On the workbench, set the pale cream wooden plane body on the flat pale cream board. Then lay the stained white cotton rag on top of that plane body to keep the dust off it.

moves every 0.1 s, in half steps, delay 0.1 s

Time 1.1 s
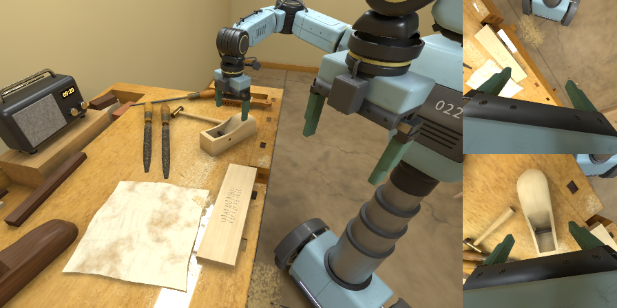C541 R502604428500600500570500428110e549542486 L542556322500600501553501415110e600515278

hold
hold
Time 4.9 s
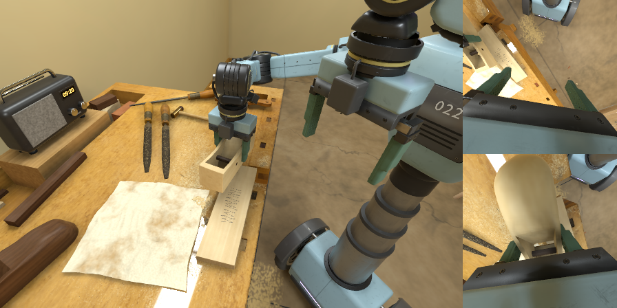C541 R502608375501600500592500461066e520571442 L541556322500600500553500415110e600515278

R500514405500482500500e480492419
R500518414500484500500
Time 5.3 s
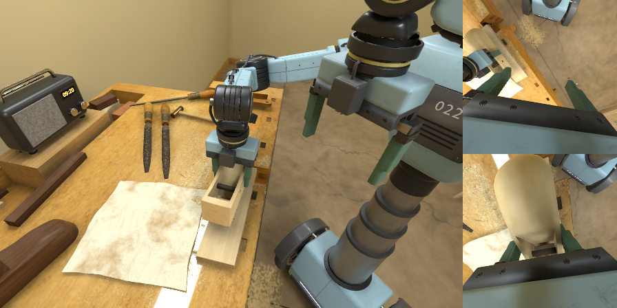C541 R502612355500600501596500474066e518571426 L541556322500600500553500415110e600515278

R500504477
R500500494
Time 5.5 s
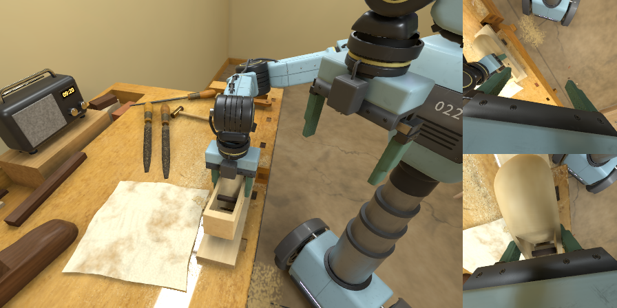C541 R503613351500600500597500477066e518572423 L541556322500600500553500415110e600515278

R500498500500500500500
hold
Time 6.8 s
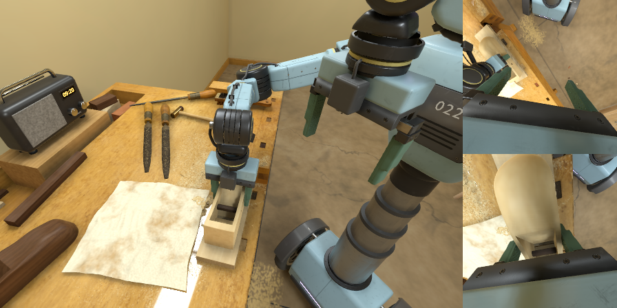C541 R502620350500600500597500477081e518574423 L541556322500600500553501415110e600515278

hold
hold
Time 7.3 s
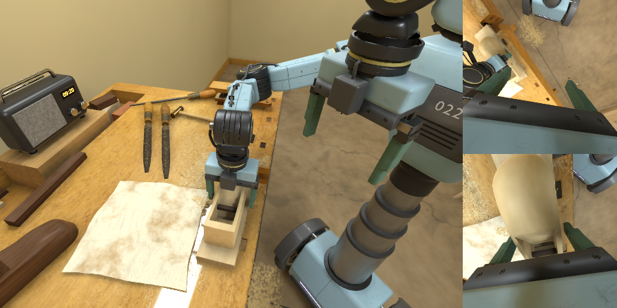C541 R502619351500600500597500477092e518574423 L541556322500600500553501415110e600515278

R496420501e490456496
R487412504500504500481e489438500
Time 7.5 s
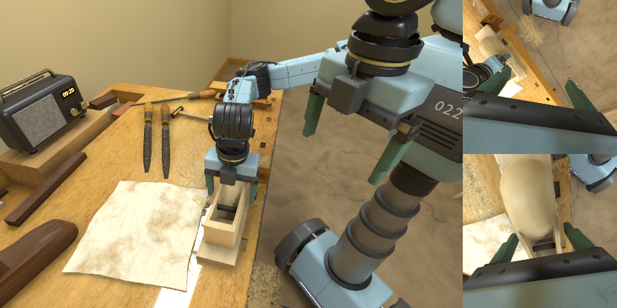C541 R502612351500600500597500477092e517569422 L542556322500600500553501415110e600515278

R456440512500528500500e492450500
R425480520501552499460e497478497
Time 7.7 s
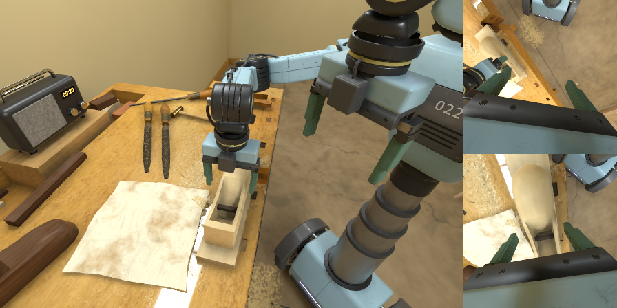C541 R500602351499600500596500474085e516563422 L542556322500600500553501415110e600515278

R410510522500564497470e500496494
R413528522500564500480
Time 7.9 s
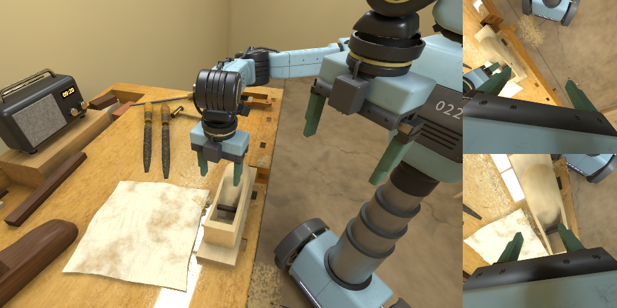C541 R491602353500600500588500453056e516562422 L542556322500600500553500415110e600515278

R432546519500546500500
R453560512500522500500
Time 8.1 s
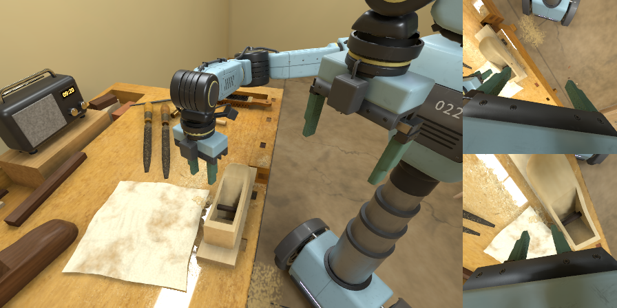C541 R482605356501600500575500434044e516564420 L541556322500600500553500415110e600515278

R470572507500508503500
R482574504500502503500
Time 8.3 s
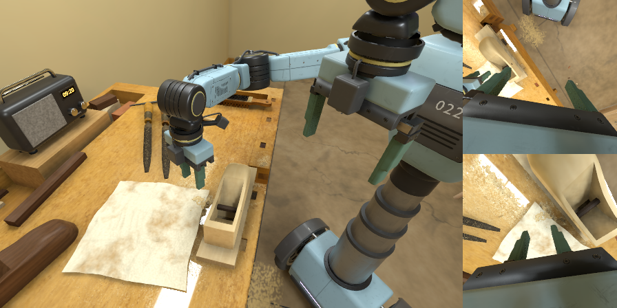C541 R477612357501600500571499430044e517567420 L541556322500600500553501415110e600515278

R490564501
R494550500
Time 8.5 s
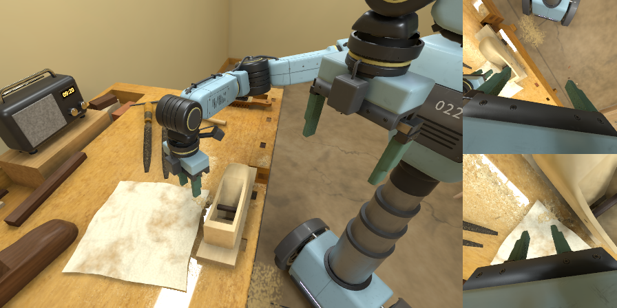C541 R475620357500600500571500429044e517570419 L541556322500600500553500415110e600515278

R497528500
hold
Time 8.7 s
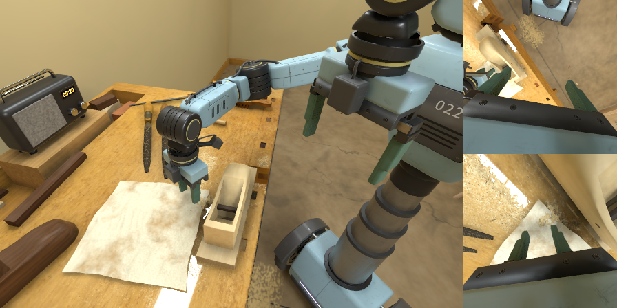C541 R475625357500600500571500429044e518571419 L541556322500600500553501415110e600515278

hold
R501500501
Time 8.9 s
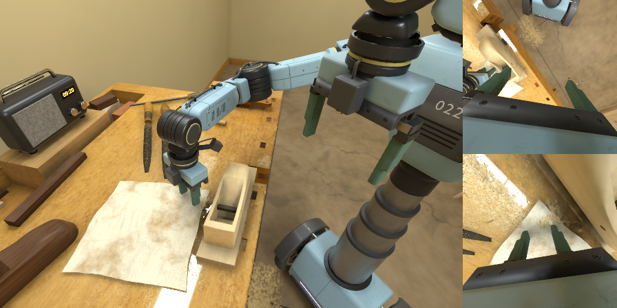C541 R475625357500600500571500429044e518571419 L542556322500600500553501415110e600515278

hold
R500502500
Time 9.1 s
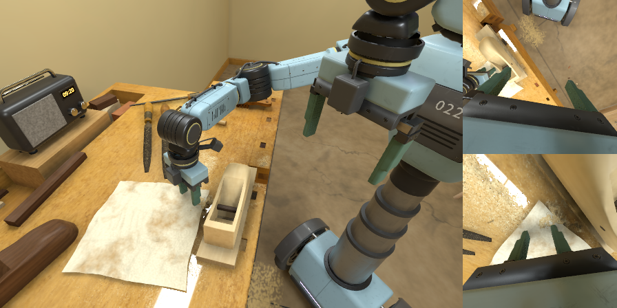C541 R475625358500600500571500429044e518572419 L541556322500600500553501415110e600515278

R500512500
R500522500
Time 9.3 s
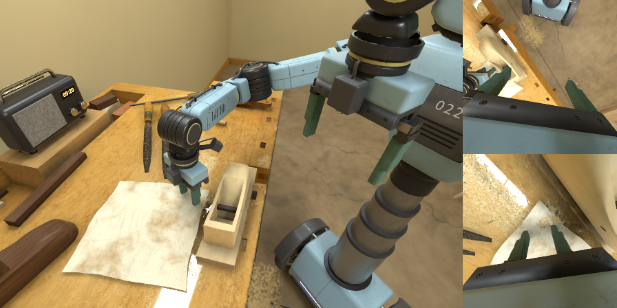C541 R475626357500600500571500429044e518572419 L542556322500600500553501415110e600515278

R500518500
R500510500
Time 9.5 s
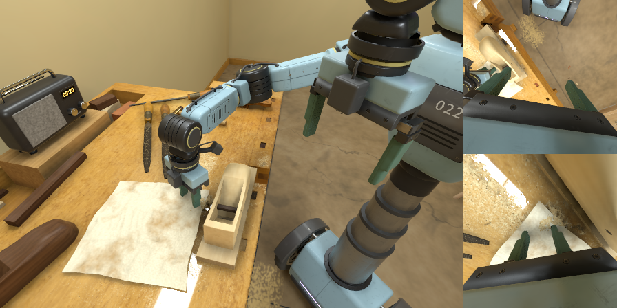C541 R475628357500600500571500429044e518573419 L542556322500600500553501415110e600515278

R500508500
R500508500500500500490
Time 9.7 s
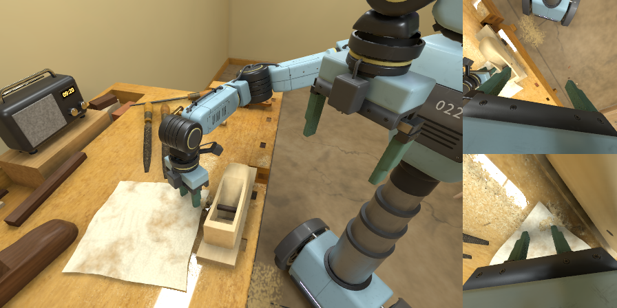C541 R475628357500600500571500429044e518573419 L542556322500600500553501415110e600515278

R500508500499500499490
R500506500499500499490
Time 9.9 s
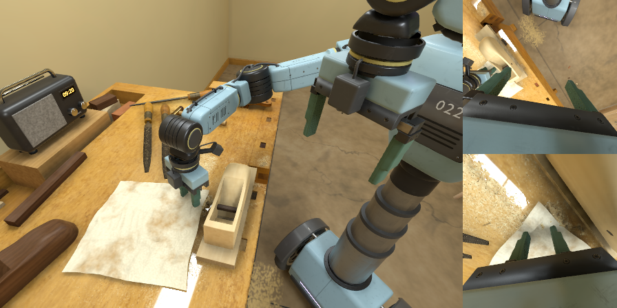C541 R475628357500600500571500429034e518573419 L542556322500600500553501415110e600515278

R500506500500500500490
R501508499500500500490
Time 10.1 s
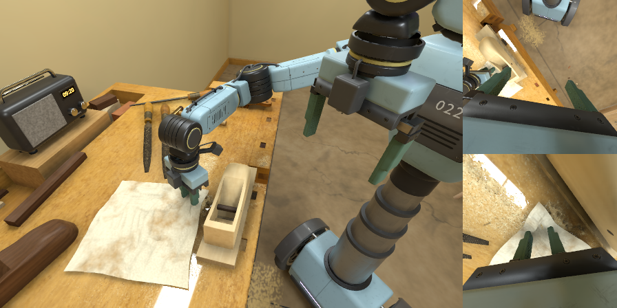C541 R475628357499600500571500429024e518573419 L542556322500600500553501415110e600515278

R501506499500500500490
R501506501500500497490
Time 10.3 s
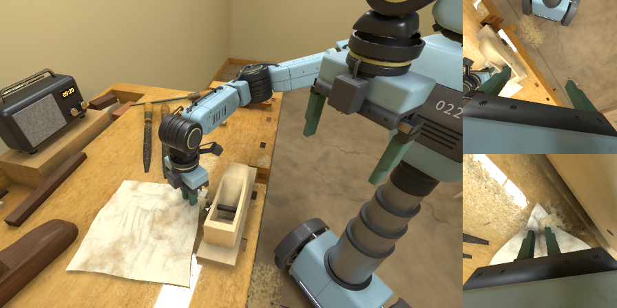C541 R475628357499600500571501429014e518573419 L542556322500600500553501415110e600515278

R501506501500500497493
R500508500500500500494
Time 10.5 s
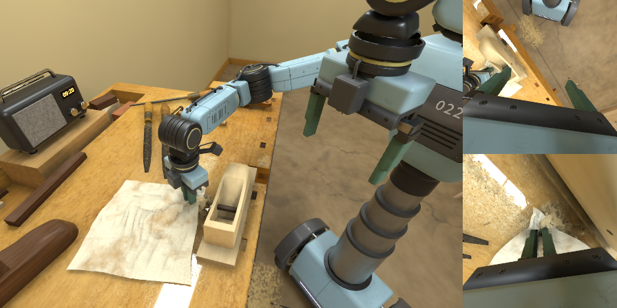C541 R475628357500600500571500429006e518573418 L542556322500600500553501415110e600515278

hold
R500506500
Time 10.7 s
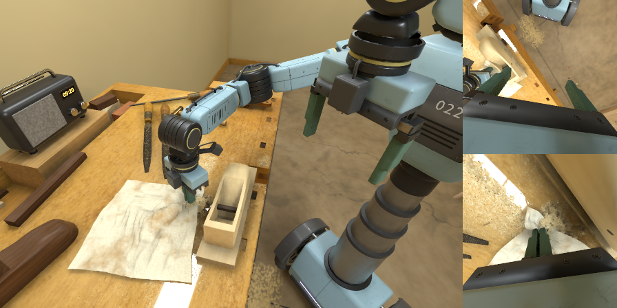C541 R475628357500600500571500429002e518573418 L542556322500600500553501415110e600515278

hold
hold
hold
hold
hold
hold
hold
R500508500
hold
R500506500
hold
hold
hold
hold
hold
hold
R500508500
hold
R500506500
hold
hold
hold
hold
hold
hold
hold
R500508500
hold
R500506500
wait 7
R500508500
hold
R500506500
hold
hold
R500478500
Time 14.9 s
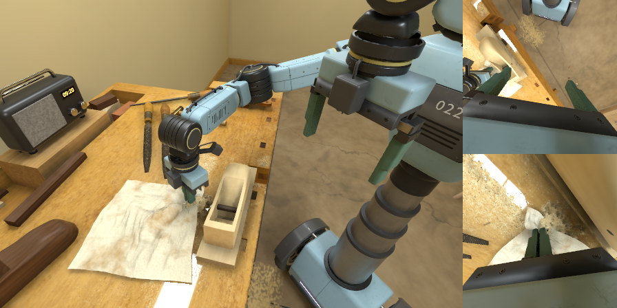C541 R475628357500600500571500429002e518573418 L542556322500600500553501415110e600515278

R501448499
R501422496497500503500
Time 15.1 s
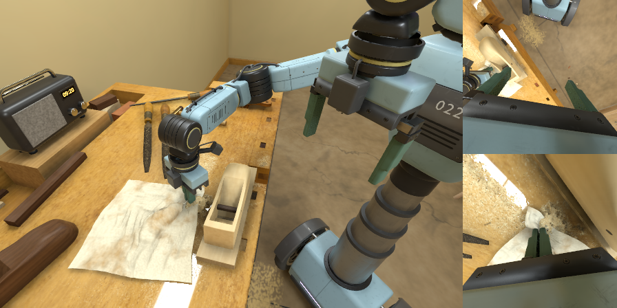C541 R475625357500600500571500429002e518571419 L541556322500600500553500415110e600515278

R506412494494500506500
R507402490491500508500
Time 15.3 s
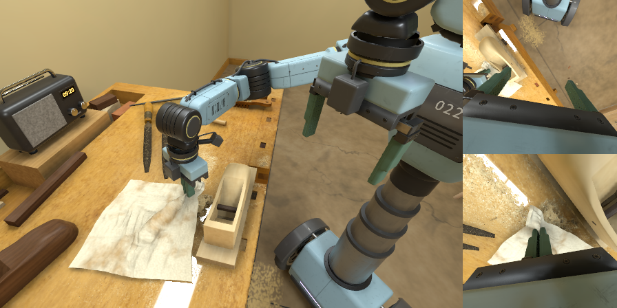C541 R475616357498600499571500429002e517568420 L542556322500600501553501415110e600515278

R507396485488500511500
R509394480487500512500
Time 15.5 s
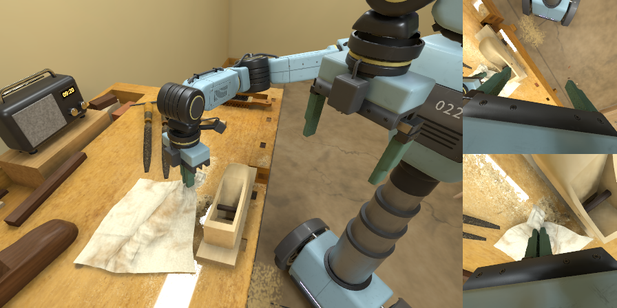C541 R476605356495600495571500429002e516564422 L541556322500600500553500415110e600515278

R512392480487500512500e494452506
R510392479487500512500
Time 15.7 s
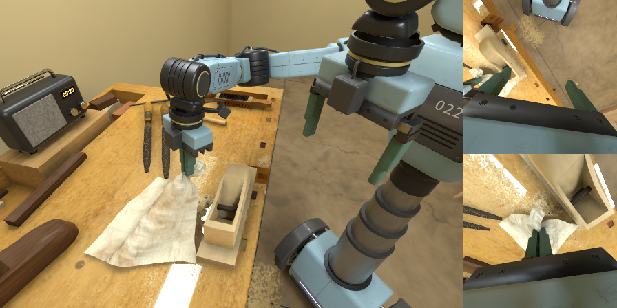C541 R477593353490599490571500429002e516559423 L542556322500600500553501415110e600515278

R512394478487500512500
R516398468486500514500
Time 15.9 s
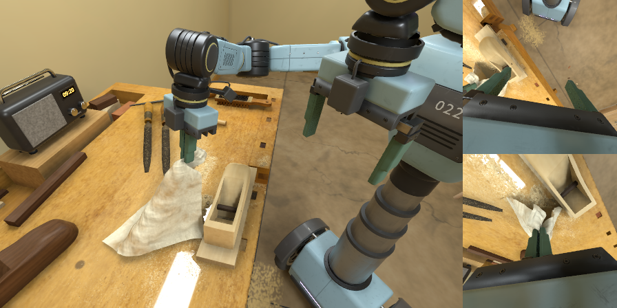C541 R478581351485598485571500429002e515554422 L542556322500600500553500415110e600515278

R521400461486498514500
R525404451486488511500
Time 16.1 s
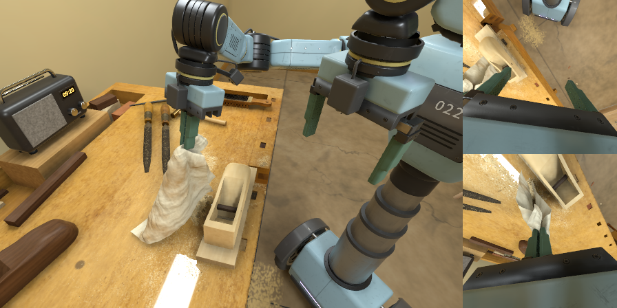C541 R480570347480596479571500429002e516550420 L541556322500600500553500415110e600515278

R529410444487476510500
R532420438489464508500
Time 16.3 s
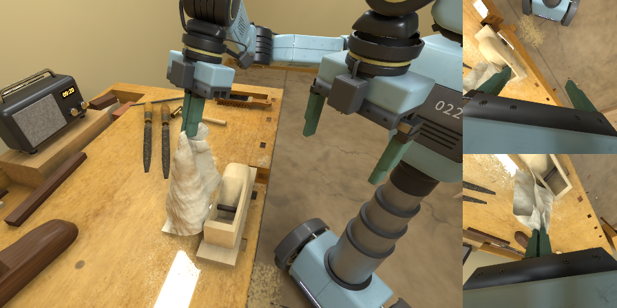C541 R483559342478594473575499434002e516545416 L542556322500600500553500415110e600515278

R534430437487458507500
R532444441489458505500
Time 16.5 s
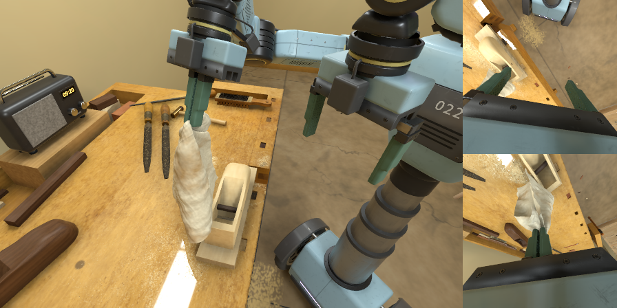C541 R487551335480592466584499446002e517542412 L542556322500600500553500415110e600515278

R529454447491464506500
R525464454496472504500
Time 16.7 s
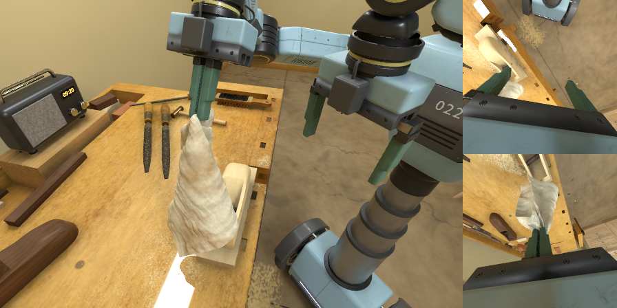C541 R491545328484590459591498460002e518540407 L542556322500600500553500415110e600515278

R519472462496478504500
R515482475496484501500
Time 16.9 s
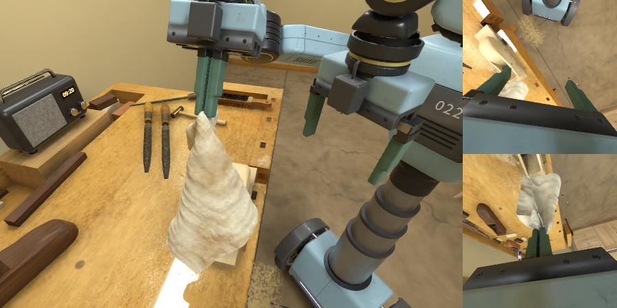C541 R493541324486589457595499469002e519538404 L542556322500600500553500415110e600515278

R510488485496488501500
R503494492
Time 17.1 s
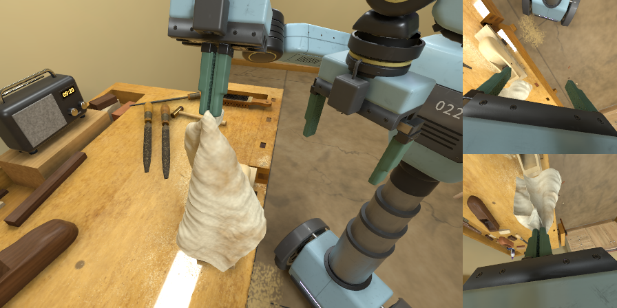C541 R495539321489588454597499474002e519537402 L542556322500600500553500415110e600515278

R501498496
hold
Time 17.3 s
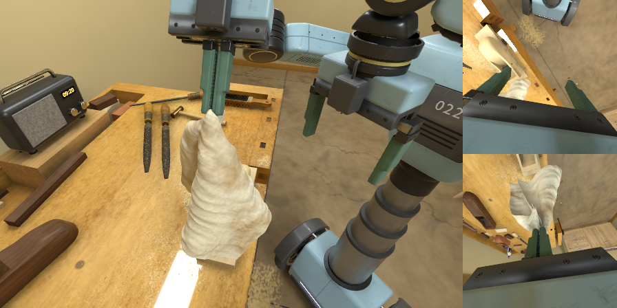C541 R495539320489588454597499476002e520537402 L542556322500600500553500415110e600515278

hold
hold
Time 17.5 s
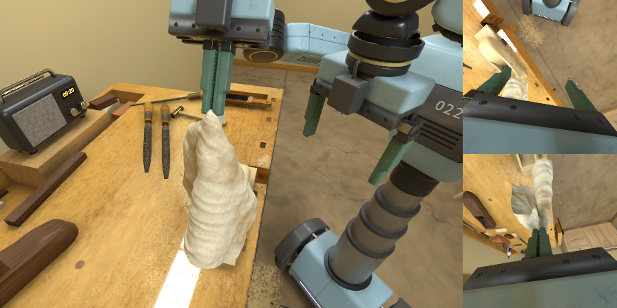C541 R495539320489588454597499476002e520537402 L542556322500600500553501415110e600515278

hold
hold
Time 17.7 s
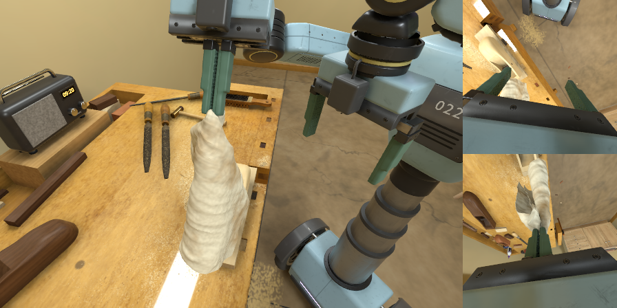C541 R495539320489588454597499476002e520537402 L541556322500600500553501415110e600515278

hold
hold
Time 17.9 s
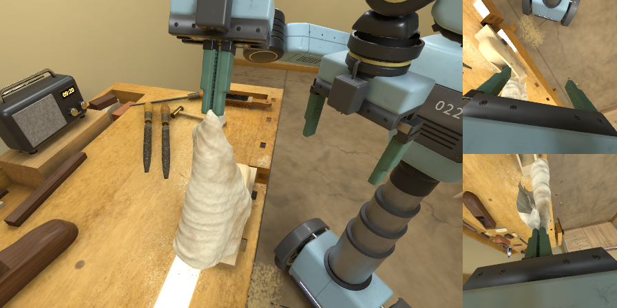C541 R495539320489588454597499476002e520537402 L542556322500600500553501415110e600515278

hold
hold
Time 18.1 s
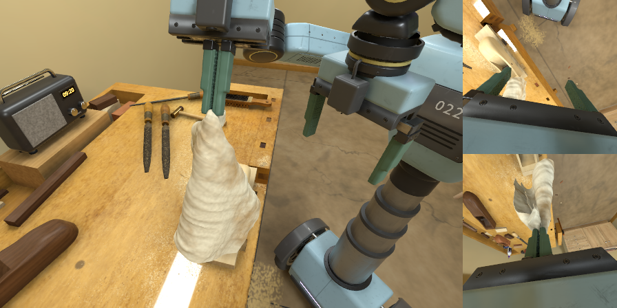C541 R495539320489588454597499476002e519537402 L542556322500600500553501415110e600515278

hold
hold
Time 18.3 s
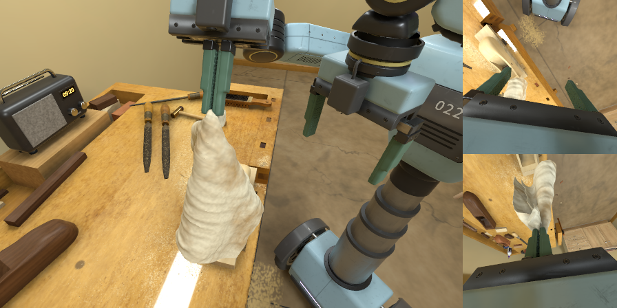C541 R495539320489588454597499476002e519537402 L542556322500600500553501415110e600515278

hold
hold
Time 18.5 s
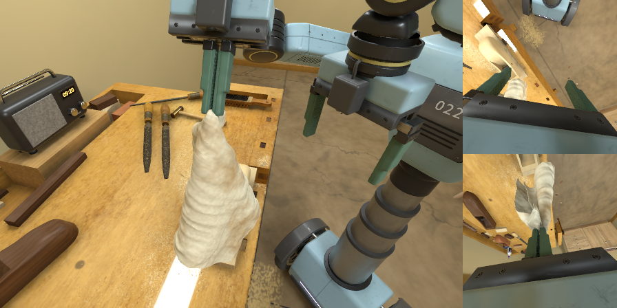C541 R495539320489588454597499476002e519537402 L542556322500600500553501415110e600515278

hold
hold
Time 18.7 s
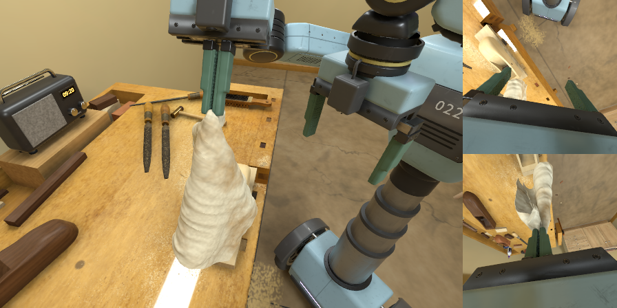C541 R495539320489588454597499476002e519537402 L542556322500600500553501415110e600515278

R500504500
R500528503e494514517
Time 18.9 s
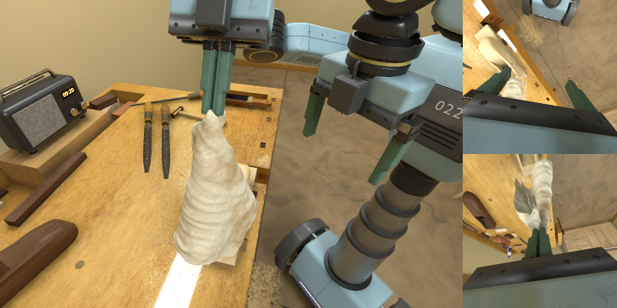C541 R495539320489588454597499476002e519537402 L542556322500600500553501415110e600515278

R500554506
R501574510
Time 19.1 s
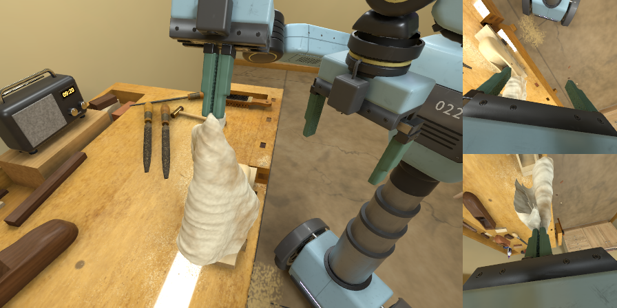C541 R495543321489588454597500476002e518540405 L542556322500600501553501415110e600515278

R504584513
R507584524
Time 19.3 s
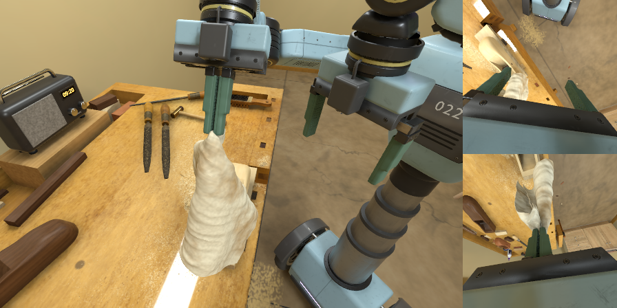C541 R495552322489588454597500476002e517547409 L541556322500600501553501415110e600515278

R511580537501500499500
R513572548
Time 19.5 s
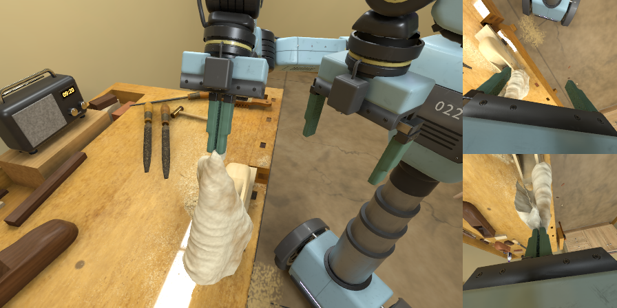C541 R496561325489588454597500476002e516553415 L541556322500600501553501415110e600515278

R514564558501500499500
R517558567503500500500
